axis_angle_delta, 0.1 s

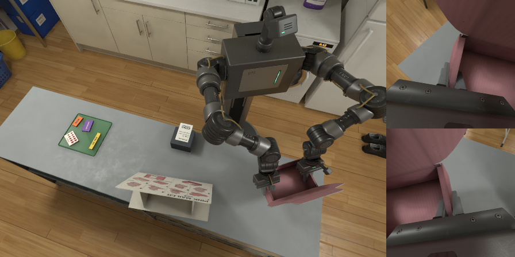R 630 -66 134, 43 7 -90, 15 -99 0, 9. L 597 151 134, 42 7 -91, 16 -99 0, 9. Base. Camera 840 -420 1261, -47 4 -88, 14 99 -2

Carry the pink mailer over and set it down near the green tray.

right position: -0.1 0.0 0.0; rotation: 0.03 0.80 0.60 0.2; gripper: 0.6
left position: 0.0 0.0 0.0; rotation: -0.03 -0.60 0.80 0.4; gripper: 0.7
base: -0.3 0.0 1.5
